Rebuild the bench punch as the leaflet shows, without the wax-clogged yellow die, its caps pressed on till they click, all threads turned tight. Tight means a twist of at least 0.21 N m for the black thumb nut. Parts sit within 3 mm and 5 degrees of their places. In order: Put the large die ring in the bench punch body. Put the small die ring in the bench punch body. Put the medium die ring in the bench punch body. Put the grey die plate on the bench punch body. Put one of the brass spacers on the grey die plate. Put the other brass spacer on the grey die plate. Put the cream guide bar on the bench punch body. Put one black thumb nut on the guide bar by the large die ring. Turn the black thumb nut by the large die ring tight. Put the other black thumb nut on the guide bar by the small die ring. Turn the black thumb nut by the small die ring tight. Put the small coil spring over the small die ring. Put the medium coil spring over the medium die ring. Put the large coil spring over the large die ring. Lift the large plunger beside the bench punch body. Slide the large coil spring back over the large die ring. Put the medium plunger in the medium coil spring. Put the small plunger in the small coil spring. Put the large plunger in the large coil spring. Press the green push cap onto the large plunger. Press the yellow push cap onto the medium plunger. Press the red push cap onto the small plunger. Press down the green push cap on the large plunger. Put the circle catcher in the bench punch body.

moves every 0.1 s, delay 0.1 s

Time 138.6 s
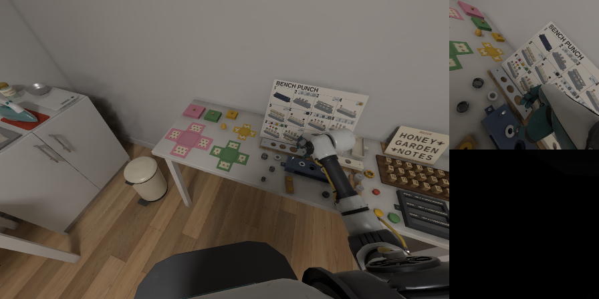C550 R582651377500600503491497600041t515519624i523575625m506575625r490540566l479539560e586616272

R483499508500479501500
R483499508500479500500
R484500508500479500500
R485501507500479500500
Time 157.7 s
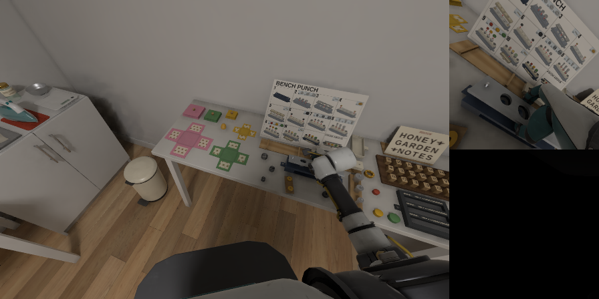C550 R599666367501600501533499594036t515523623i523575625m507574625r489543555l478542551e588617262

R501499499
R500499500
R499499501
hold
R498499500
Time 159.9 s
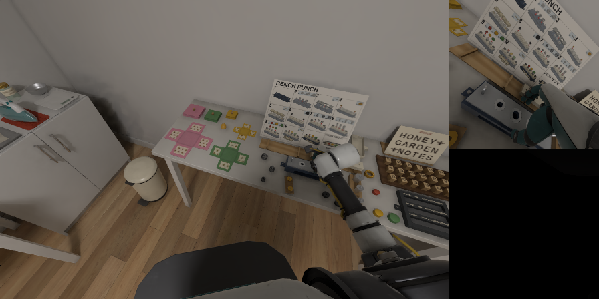C550 R599662367501600500533499594062t515508624i523585626m507585625r490541565l478539559e590616262

hold
R492495497t500512500i500489500m500488500r500499501
R484492494501501500500
R469492488t500512500i500489500m500489500
R459494484501500500500t500504499i500498499m500498499r500500499
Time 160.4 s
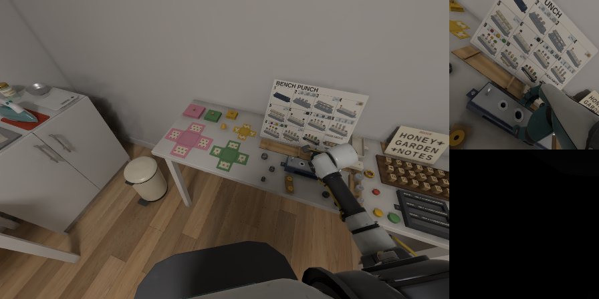C550 R596660365500600501534499594042t515518624i523575626m507575625r490540566l479539560e590616261

R451496481501499499500t500501500i500497500m500498500r500501500
R450497480502499499500t500501500i500497500m500497500
R454503482t501509499i500493499m500494499r500500498l500500498
R462509485501500500500t500503500i500498500m500498500r500500499l501500500
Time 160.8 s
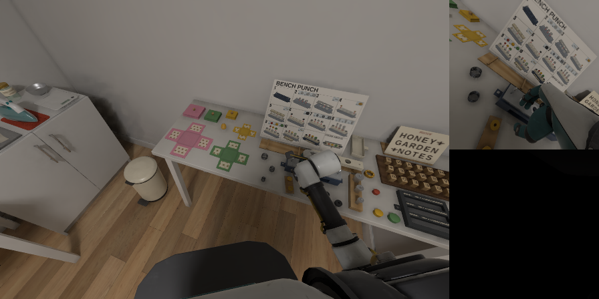C550 R578659358501600504533496594035t515521624i523571625m507571625r490541566l479539560e580624255

R476514491t500499500i500501500m500501500r500499500
R489513496t499496501r500500501l500500501
R498509500i500502500
R500505500
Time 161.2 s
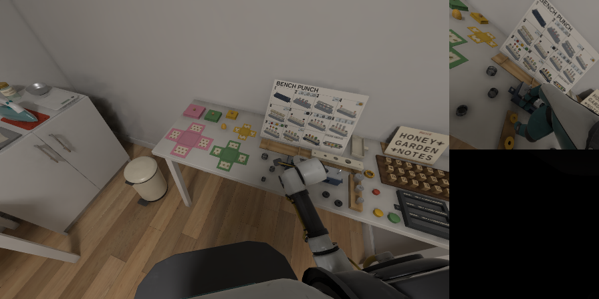C550 R571664355501600504534496594033t515523624i523571625m507571625r490540566l479539560e569629251

hold
hold
hold
R499507500
R499515500
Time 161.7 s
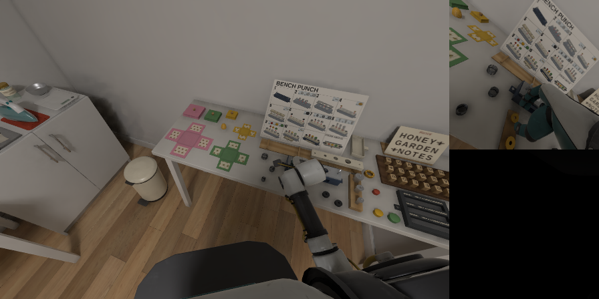C550 R571665355501600504533496594034t515522625i523571625m507571625r490540566l478539560e569629251

R499520500
R499518500t500506500i500496500m500495500
R499512500
Rt500506500i500496500m500495500
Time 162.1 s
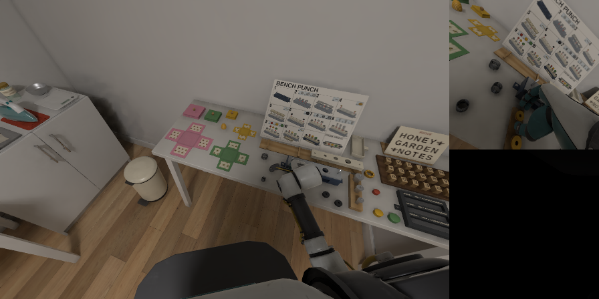C550 R571672355501600504533496594029t515525625i523569625m507568625r490540566l478539560e567630250

Rt500505500i500496500m500495500
Rt500505500i500496500m500495500
Rt500504500i500496500m500495500
Rt500500499i500496500m499500500
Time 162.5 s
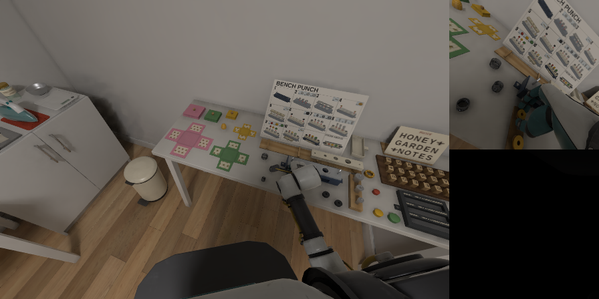C550 R571673355501600504534496594018t515531625i523564625m507563625r490540566l478539560e566630250

Ri500496500
Ri500495500
Ri500499500m500499500
Rt500506499i500499499m501497499r500500499l501500499
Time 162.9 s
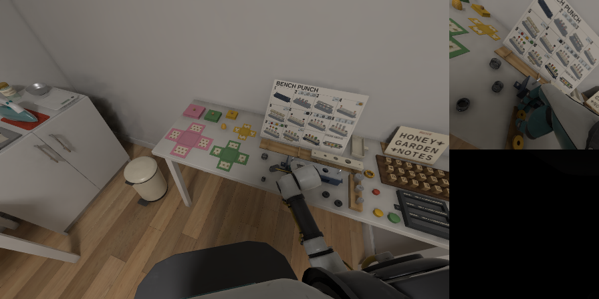C550 R571673355501600504534496594017t515529624i524560626m506563625r490540566l478539560e566630250

Rt501508499r500500497l501500497
R499497500t501507499i499498499
R499490500t501507499i499497499m500497499r500500497l500500497
R500479502t501507498i499495499m499495498r500500497l500500498
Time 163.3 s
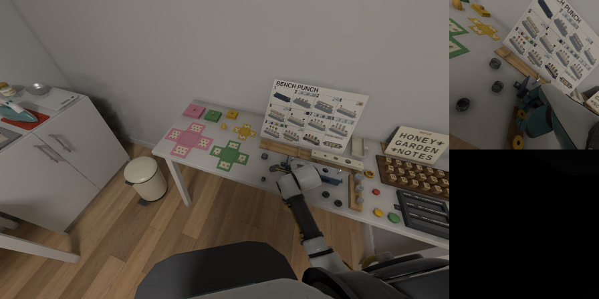C550 R571673355501600504534496594015t515532624i524562625m507562625r490540563l479539557e566630250

R502467509t501508498l501501498
R504458518t501510497i499494498m500494498r500500497l501501498
R506457529l500501498
R508461538r500501497l500500498
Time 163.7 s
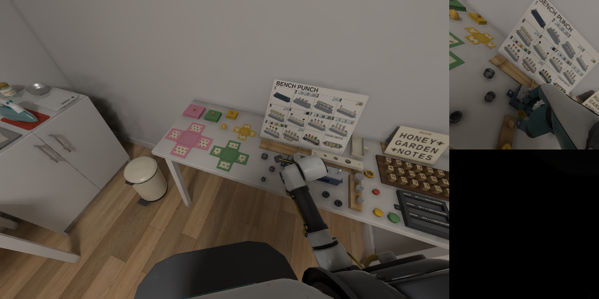C550 R572661360501600504533496594014t515532624i523561625m506561625r490540560l479540554e569629254

R509475540t501511497l500500498
R508488537r500501498l500501498
R505501524
R501508510t501513496i499494498m499494497r500501499
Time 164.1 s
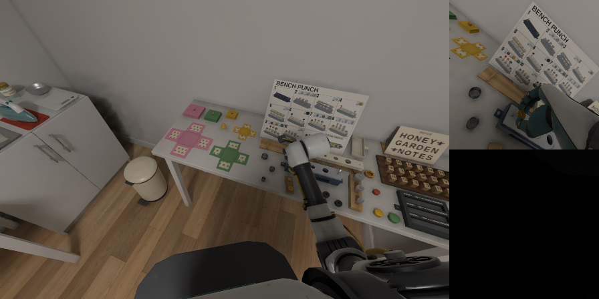C550 R575653373501600503533496594014t515532624i523561625m507561625r490541557l478541552e569625269

R499508500t501514496
R499504498r500501499
R499500499m500494498r499501499
Ri499493498
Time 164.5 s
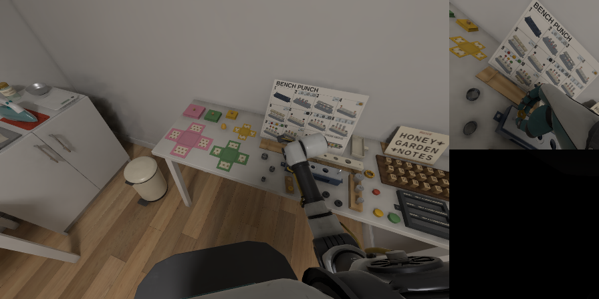C550 R576656375501600504533496594014t515532624i524561625m506561625r490542556l478541551e568625271

hold
hold
R499500499500500501500
R499501499499500503500
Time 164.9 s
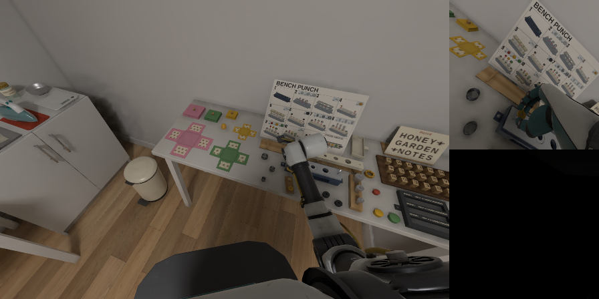C550 R575656375501600504534496594014t515532624i524561625m506561625r490542556l478541551e568625271

R499502499
R499502499499500502500
R499502499
R499503499
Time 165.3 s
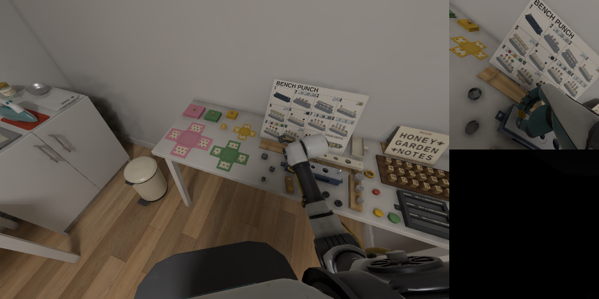C550 R575657375498600502534498594014t515532624i524561625m506561625r490542556l478541551e569625271

hold
hold
hold
R499504500
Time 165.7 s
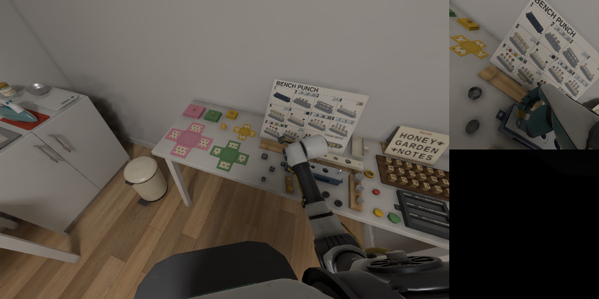C550 R575658375498600502534499594014t515532624i524561625m506561625r490542556l478541551e568625271

R499510499
R499513499
R499511499t501510497i499495499m500495498
R499507500t500503499i500498499m500498499
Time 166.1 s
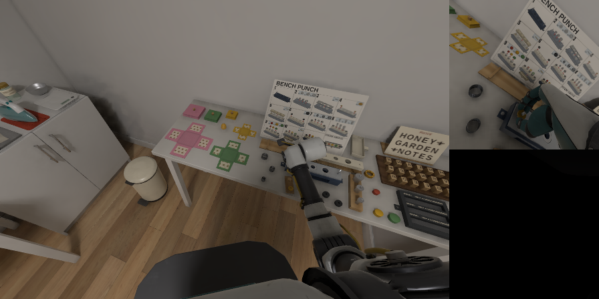C550 R575662375498600502534499594014t515532624i524561625m506561625r490542556l478541551e568625271

Rt500499500i500501500m500501500
Rt500497500i500503500m500503500
Rt500495500i500505500m500505500
Rt500495500i500506500m500506500r500500503l500499502
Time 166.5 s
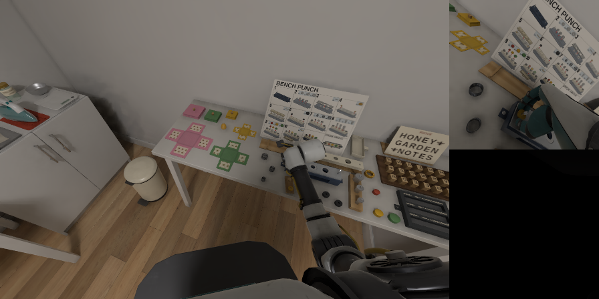C550 R575664375498600502534499594019t515529624i524563625m506564625r490542556l478541551e567626271

R499496499m500504500r500499504l501498505
R499487498r500500505l500499504
R498476495t500497500i500504500m500503500r500500504
R496468480500500499500r500500503l500500502
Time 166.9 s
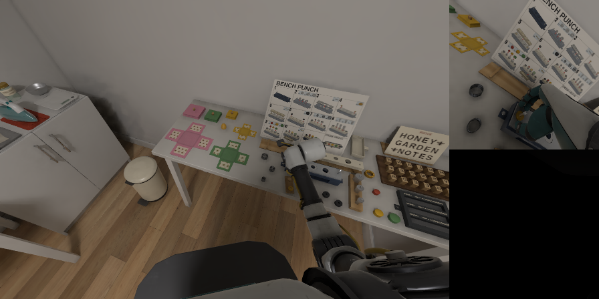C550 R575661374498600502534498594028t515525624i524568625m506569625r490542561l478540555e567626270

R492470463
R489485447501500498500r500500502
R487501440r500500502l501500502
R487516440500500498500
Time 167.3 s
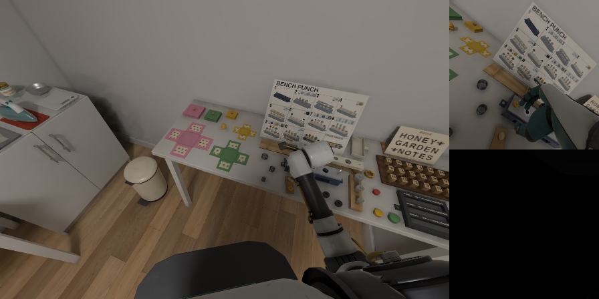C550 R573653361500600504534497594033t515523624i524571625m506571625r490542564l478540557e573626261

R488522447r500499501
R492525464500500499500r500499501l500499501
R495523482
R498516495r500499501
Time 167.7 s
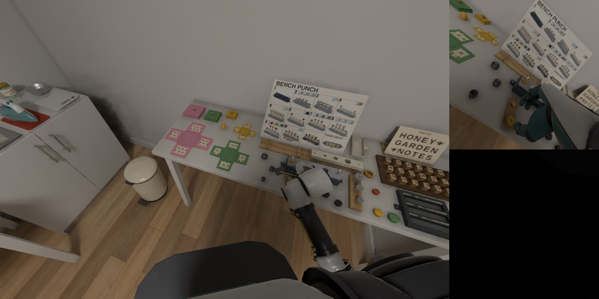C550 R570661344501600504534495594033t515523624i524571625m506571625r490541565l478539559e573628241

R499509500
hold
R499500500
hold
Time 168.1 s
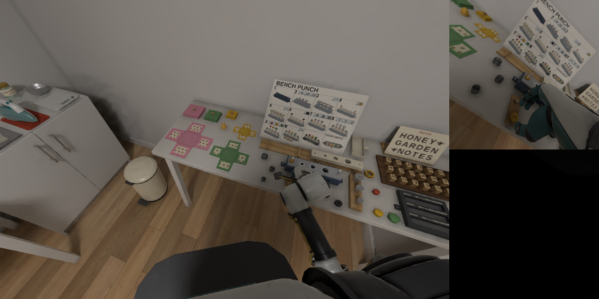C550 R569665343501600504534496594033t515523624i524571625m506571625r490540566l478539559e571628239

hold
R499507501
R499515502
R499521502
R499518502t500505500i500496500m500495500
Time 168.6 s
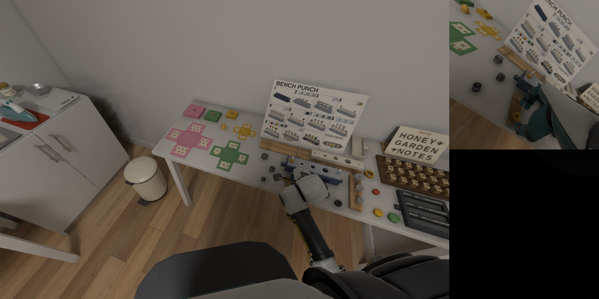C550 R569668343501600504534496594033t515523624i524571625m506571625r490540566l478539559e570629239

R499512501
Ri500496500m500495500
Rt500504500i500496500m500495500
Rt500504500i500496500m500495500
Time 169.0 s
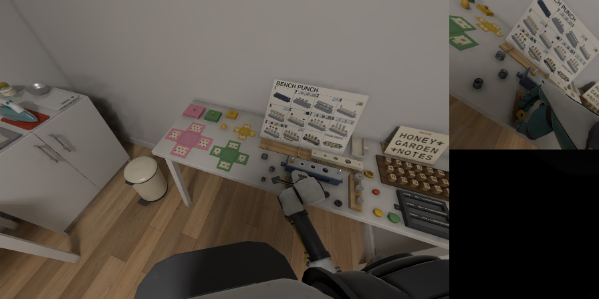C550 R569673343501600504534496594024t515527624i524567625m506566625r490540566l478539559e568629238

Rt500504500i500496500m500495500
Rt500504500i500495500m500495500
Rt500499500m500500499
Ri500495500m500501500
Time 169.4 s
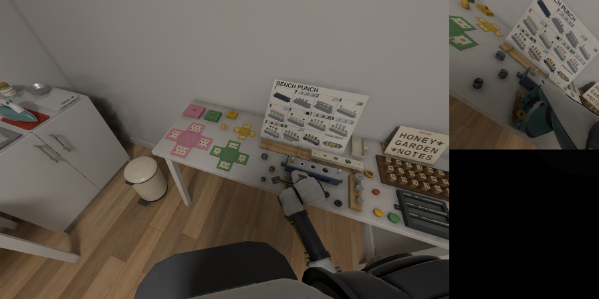C550 R569673343501600504534496594016t515530625i524562625m506561626r490540566l478539559e568629238

Rt501506499i499499500m500497499
Rt501513497i499498499m500494499r500500497l501501498
Rt501511497
R500497500t501510497i499496498m500495498r500500497l501501497
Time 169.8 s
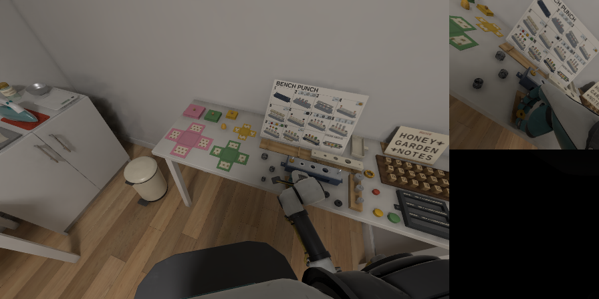C550 R569673343501600504534496594015t515532624i524562626m506561626r490540565l479539558e568629238

R502488502i499495498m500494497r500500497
R506479506l501500498
R519474518r500500497l500500498
R533474529l500500498
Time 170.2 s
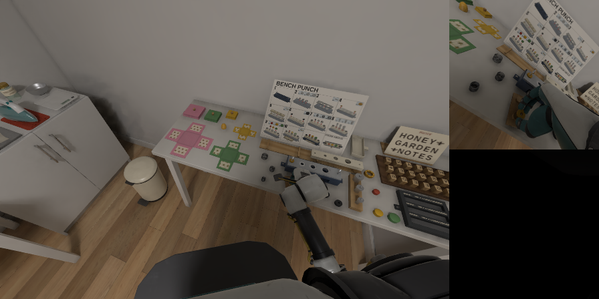C550 R571668345501600504534496594014t516531624i524561625m506560625r490540561l479540556e570628239

R544476536t500510497r500501497l500500498
R548479535
R552479528r500501497l500501498
R555478520
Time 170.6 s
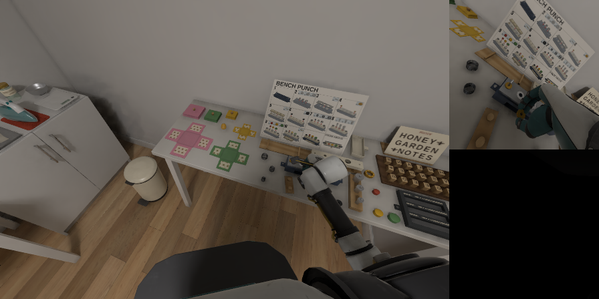C550 R587660357501600504534496594014t516531624i524561625m506560625r490541558l479540553e586621251

R558479508t500512497i499495499r500501498l500501498
R559480499l500501499
R559484492t500513496m499494497r500502499
R554488491i499494498
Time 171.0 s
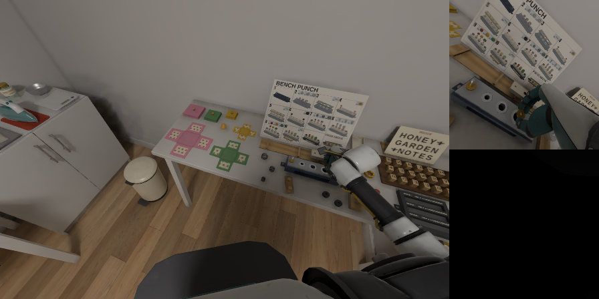C550 R609653360501600504534496594014t515532624i524562625m506560625r490542556l478541551e606603255

R537500493
R519509497
R505512498t500513496m500493498
R500507500
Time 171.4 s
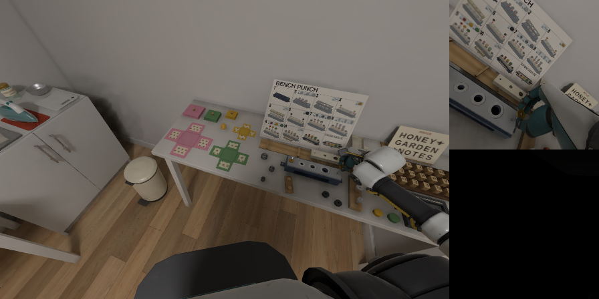C550 R622654358501600504534496594014t515532624i524561625m506560625r490543556l478542551e615587254

hold
Rm500493497
R499499499
hold
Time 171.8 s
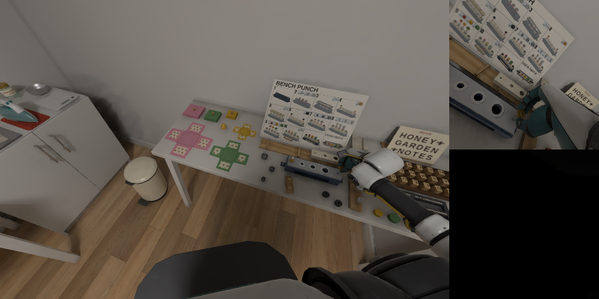C550 R622656358501600504534496594014t515532624i524561625m506560626r490543556l478542551e614590254

hold
hold
R498499499500500498500
R498500498500500497500
R498501498500500497500
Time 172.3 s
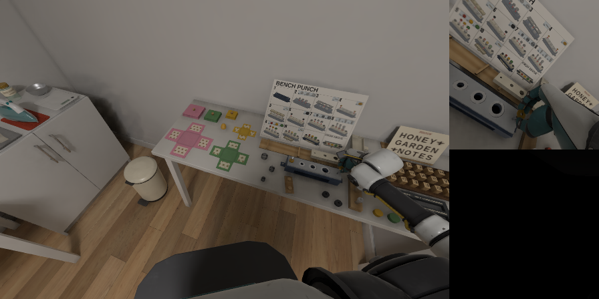C550 R622656358503600504533495594014t515532624i524561625m506560625r490543556l478542551e614591254

R499502499
R499503500
R499504500
hold
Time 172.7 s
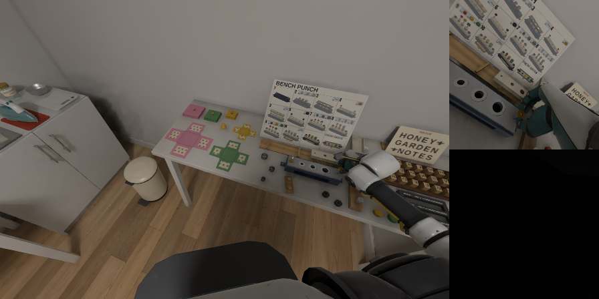C550 R622657358504600504533495594014t515532624i524561625m506560625r490543556l478542551e612593253

hold
hold
R499504500
R499510500
R499514499
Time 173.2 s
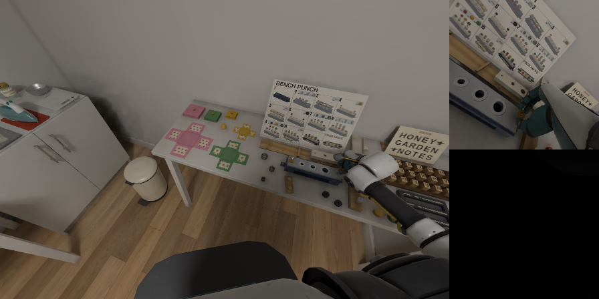C550 R622659358505600504533495594014t515532624i524561625m506560625r490543556l478542551e611595253

R499512500t499510497i499495498m500494497
R499507499t500503499i500498499m500498499
Rt500499500i500501500m500501500
Rt500497500i500504500m500503500
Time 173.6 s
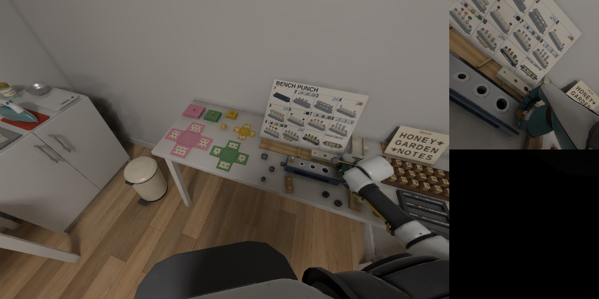C550 R622664358504600504533495594014t514531624i524561625m506560625r490543556l478542551e608600253

Rt500495500i500505500m500505500
Rt500494500i500506500m500508500r500498504l501498502
R499497500i500504500m500505500r500499504l501497503
R498490501t501497500r500498507l500499504
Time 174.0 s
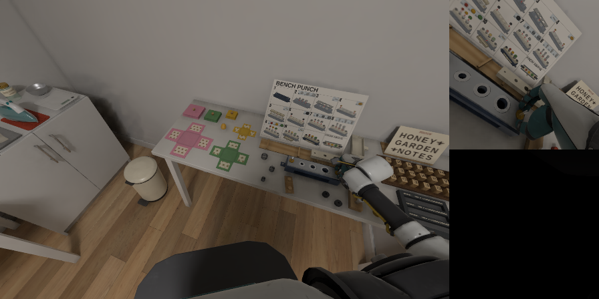C550 R622664358504600504533495594024t514527624i524567625m506566625r490542557l478541552e608600253

R497481504t501494500i500505500m500505500l500499503
R493476516t500488500i500512500m500512500r500500504
R488478530499500501500r500500502l500500502
R483489543499500502500r500500502l501500502
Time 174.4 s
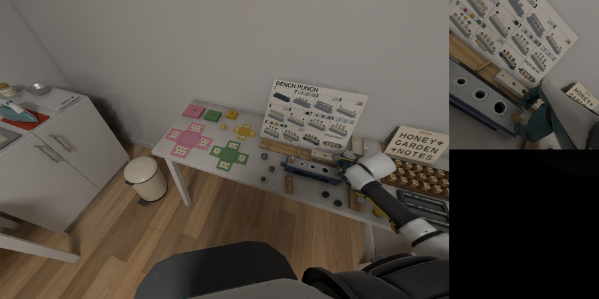C550 R622659360505600504533494594039t515519624i524574625m506574626r490541563l478539556e609598255

R481500550499500502500
R479508551r500500501l500500502
R480509549500500501500l500500502
R484508537
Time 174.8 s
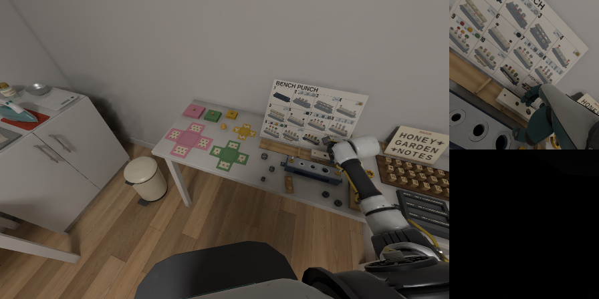C550 R615657377502600503534497594053t515513624i524580625m506580625r490541565l479539558e593610273

R489506526500500500500
R494503512
hold
hold
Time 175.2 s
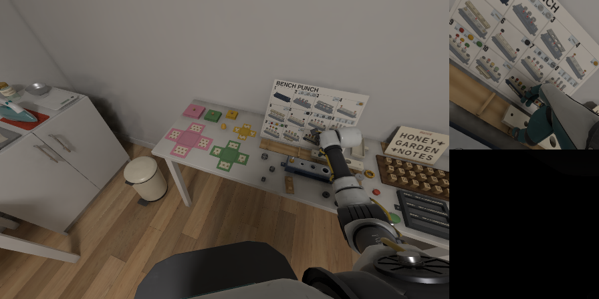C550 R610660388501600502533498594053t515512624i524581625m506581625r490541566l479539559e581611286

hold
hold
hold
R500498498
hold
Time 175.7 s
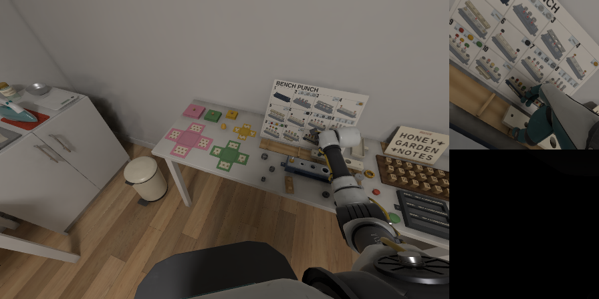C550 R610661388501600502534497594053t515512624i524581625m506581625r490541566l479539559e581611286

R500498498
hold
hold
B499498500
B496492500
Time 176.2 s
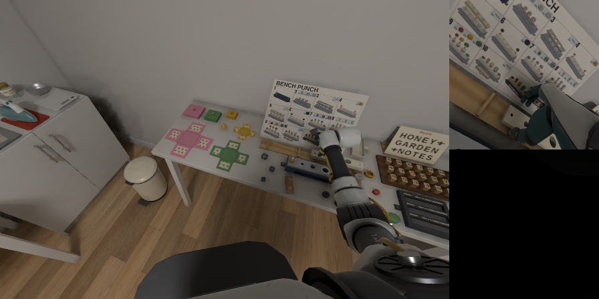C550 R611661388501600503534497594053t515512624i524581625m506581625r490541566l479539559e581611286

B491483501
B486475501
B483469501
B483468500
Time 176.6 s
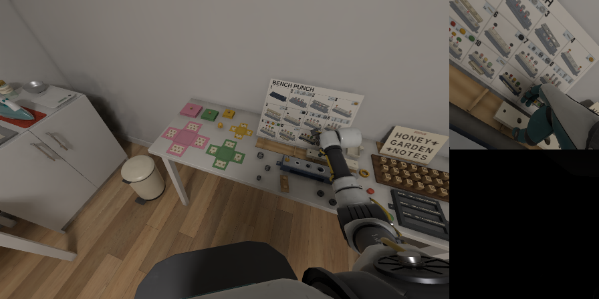C550 R612661388501600502534497594053t515512624i524581625m506581625r490541566l479539559e582611286

B484470500
B486474501
B490481501
B494490500
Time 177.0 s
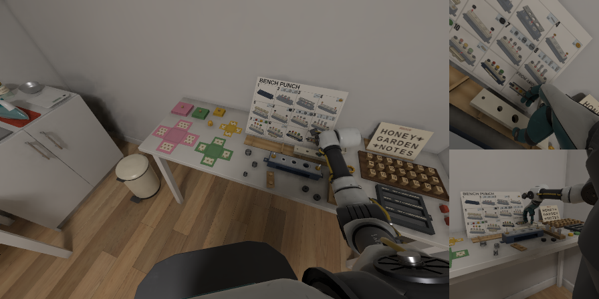C550 R610661388501600503534497594053t515512624i524581625m506581625r490541566l479539559e579611286

hold
hold
hold
hold
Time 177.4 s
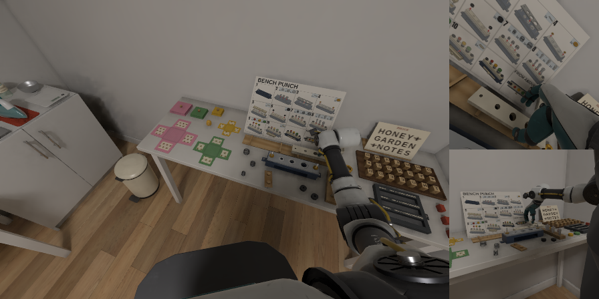C550 R610660388501600503534497594053t515512624i524581625m506581625r490541566l479539559e582612286

hold
hold
hold
hold
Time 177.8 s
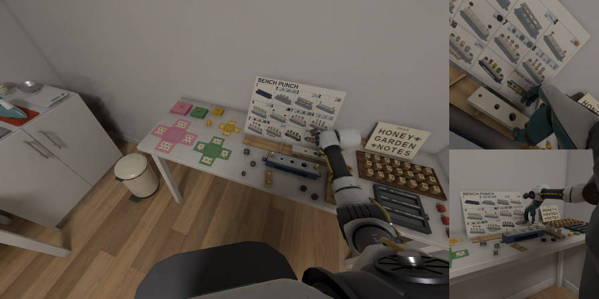C550 R611661388501600502534497594053t515512624i524581625m506581625r490541566l479539559e581611286

hold
hold
hold
R498500499
R497502500
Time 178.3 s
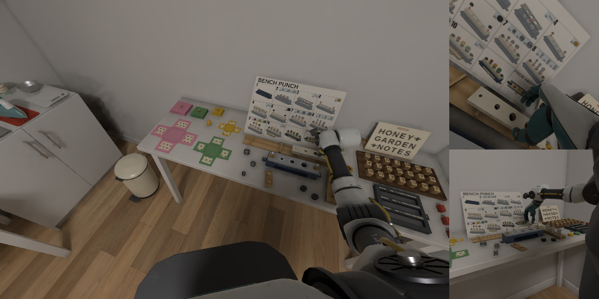C550 R611661388501600502534497594053t515512624i524581625m506581625r490541566l479539559e581611286

R497502500
R498501500
R499499499500500500500
hold
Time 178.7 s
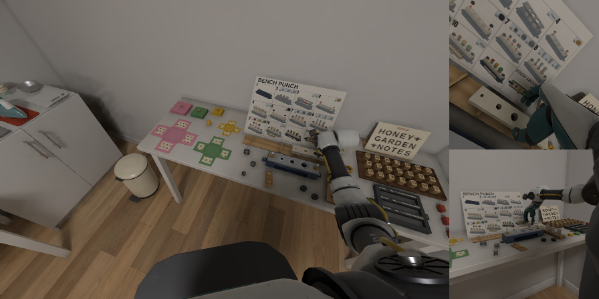C550 R610662388501600502534497594053t515512624i524581625m506581625r490541566l479539559e581612286

hold
hold
R499507499
R499516498
R499522498
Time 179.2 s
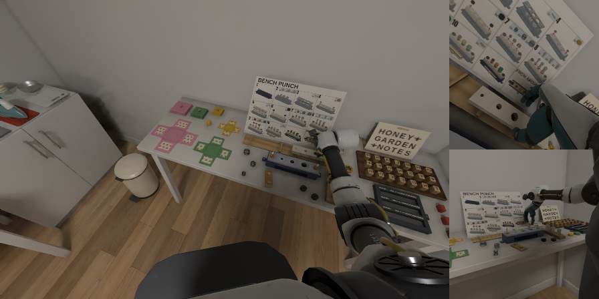C550 R610663388501600502534497594053t515512624i524581625m506581625r490541566l479539559e580612286

R499520499t500506501i500495501m500495500
R499512499
Rt500505500i500495500m500495500
Rt500505500i500494500m500495500
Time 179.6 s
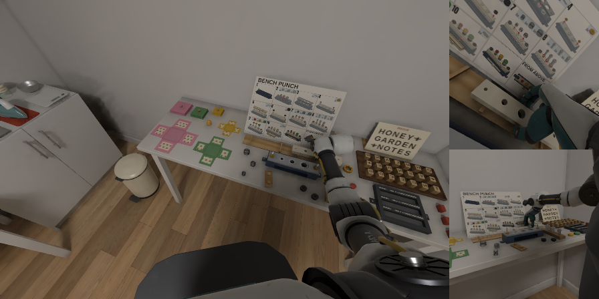C550 R610671388501600502534498594045t515516625i524577626m506577625r490541566l479539559e577613288

Rt500505500i500494500m500495500
Rt500501500i500498500m500495500
Rt501507499i499497499m500497499
Rt501515496i499493498m500494497r500500497l500500498
Rt502521495i499490498m500491497l501500497
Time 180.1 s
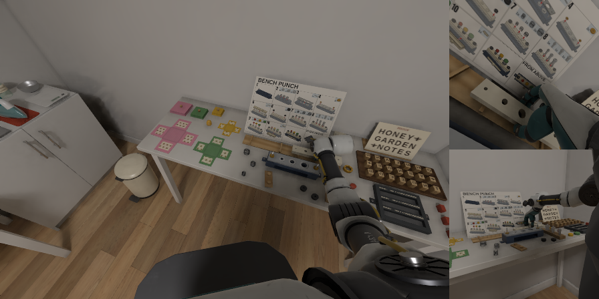C550 R610671388501600502534498594039t515519625i524573626m506573626r490541566l479539559e577613288

Rm500491497r500500497
Rt501520495i499489498m500489497r500500497l501501497
hold
R499496499r500500497l500500498
R498489498r500500497l500500498
